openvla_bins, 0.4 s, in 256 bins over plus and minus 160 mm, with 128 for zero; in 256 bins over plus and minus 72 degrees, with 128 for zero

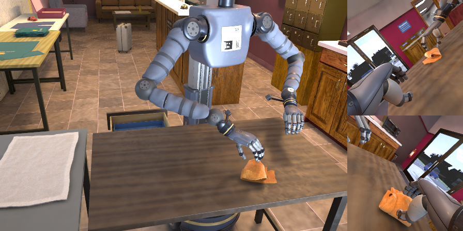R 318 168 1183, 29 92 28, 84 -11 -53, 47, tips 15 15 124, 21 77 125, 4 78 125, -12 78 122, -28 80 109. L 535 75 1346, -11 99 -9, 12 11 99, 36, tips 15 -21 124, 21 -72 125, 4 -72 125, -13 -73 122, -27 -75 109. Base. Camera 885, 2 -89 -46

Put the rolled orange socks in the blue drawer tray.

123 153 136 122 137 120 106 128 132 128 128 124 128 128 124 128 128 124 128 129 123 128 128 128 128 128 128 128 96 128 128 128 128 128 128 128 128 128 128 128 128 128 128 128 128 128 128
